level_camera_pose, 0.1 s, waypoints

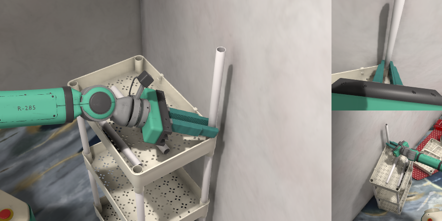R 103 723 682, 91 40 13, 14 0 -99, 17. Camera 1368, 0 70 71, 100 0 0
R526681420591540513514500401017

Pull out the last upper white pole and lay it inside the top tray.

R526678420591540513515500401000
